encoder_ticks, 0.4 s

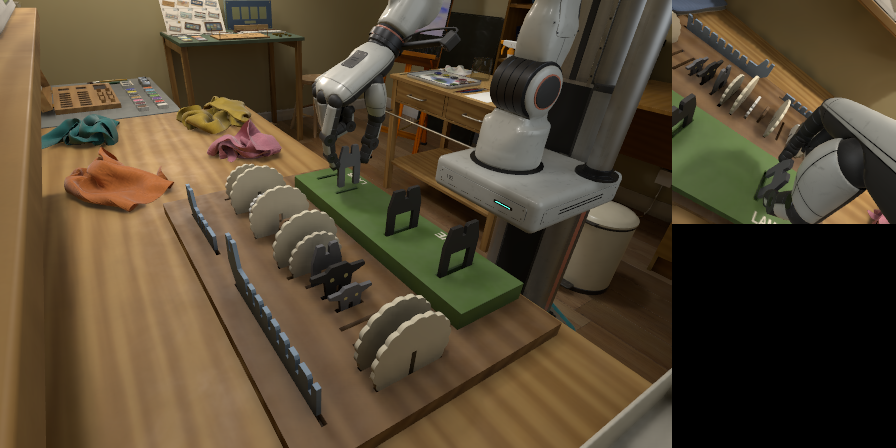R joints 5 -13 135 3 25 -19, 519 -6 119, 0 0 -100, 100 1 0, 26, tips 21 32 177, 22 96 178, 9 64 89, -15 61 79, -31 60 72. Torso joints 417. Camera 912 583 405, -45 -72 -52, -86 52 3
2106,1894,3584,2080,2332,1829,26,21,32,177,22,96,178,9,64,89,-15,61,79,-31,60,72,417

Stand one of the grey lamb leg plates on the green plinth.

2106,1909,3589,2079,2316,1842,11,22,52,172,23,77,174,9,64,89,-15,62,79,-30,59,73,417
